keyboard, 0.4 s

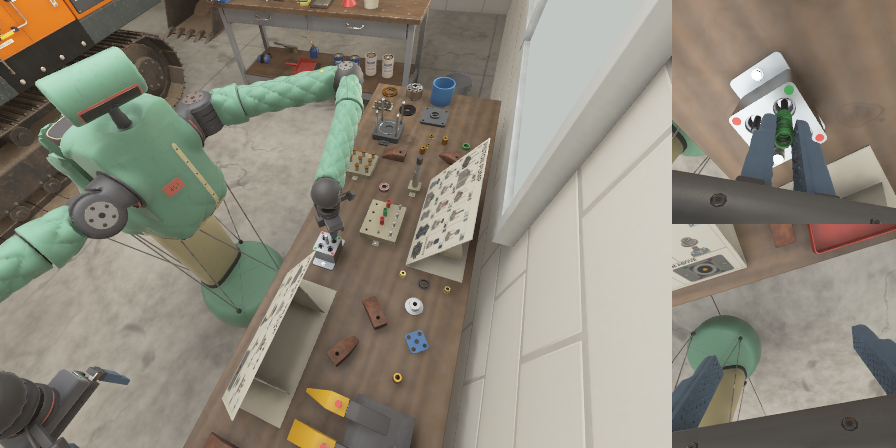R -499 625 19, 0 100 0, -42 0 -91, 110. L -81 860 545, 0 100 0, 39 0 -92, 15. Base. Camera 984, -7 83 56, 100 8 0

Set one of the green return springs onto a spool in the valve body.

R> a1 L> f21 x4
